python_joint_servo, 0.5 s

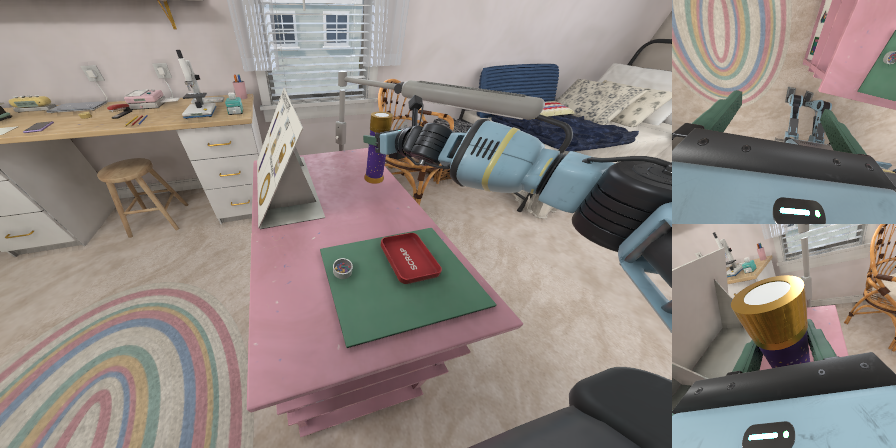R joints 126 42 -95 67 -142 16 -125, 846 -306 185, 95 20 -25, 21 -98 0, 54. L joints 19 136 49 100 138 -101 42, 420 282 376, 0 0 -100, 0 -100 0, 110. Torso joints 249. Base. Head -15 42. Camera 242 -22 435, 72 -19 -67, -26 -97 0
right.servo_j([2.201, 0.729, -1.653, 1.171, -2.472, 0.284, -2.175])
right.gripper.move(0.054)
left.servo_j([0.337, 2.378, 0.863, 1.739, 2.412, -1.761, 0.733])
left.gripper.move(0.110)
torso.move(0.249)
base.move(0.000, 0.000, 0.000)
head.move(-0.262, 0.734)

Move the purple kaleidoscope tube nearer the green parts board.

right.servo_j([2.180, 0.878, -1.589, 1.626, -2.573, 0.381, -2.116])
right.gripper.move(0.044)
